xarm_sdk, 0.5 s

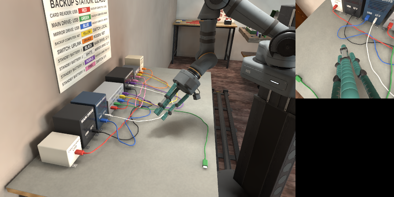R 549 -67 97, 74 9 -67, 45 -81 38, 31. Base. Camera 900 618 552, -35 -82 -45, -92 39 1
arm.set_servo_cartesian([548.6, -67.0, 97.1, 150.6, -39.8, 48.6])
arm.set_gripper_position(207)
base.move(0.0, 0.0, 0.0)

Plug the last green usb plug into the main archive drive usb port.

arm.set_servo_cartesian([516.5, 30.5, 95.2, 150.9, -40.2, 69.9])
